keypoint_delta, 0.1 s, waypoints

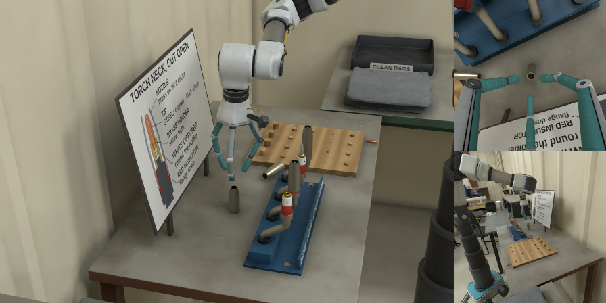R -2 745 1269, -4 99 9, -94 0 -35, 41, tips 0 -26 200, 23 13 199, -23 14 199. Base. Camera 869, -1 48 88, 100 2 0

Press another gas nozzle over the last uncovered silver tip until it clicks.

R495526514498501503519501454i500500500m501499500 B500500500
